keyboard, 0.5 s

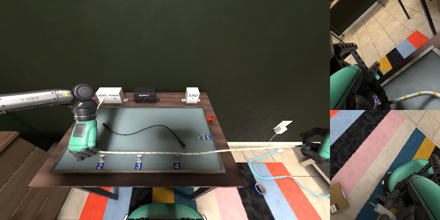R 441 336 162, 1 86 51, 1 51 -86, 0, tips 17 36 106, 19 57 107, 6 45 63, -10 43 56, -22 41 51. L -271 400 171, 0 100 -1, 3 1 100, 0, tips 18 -38 107, 19 -51 109, 6 -45 63, -10 -43 56, -22 -42 51. Base. Head 0 35. Camera 431, 0 72 69, 100 0 0

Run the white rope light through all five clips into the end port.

R> a7 r1 L> a6 f1 s13
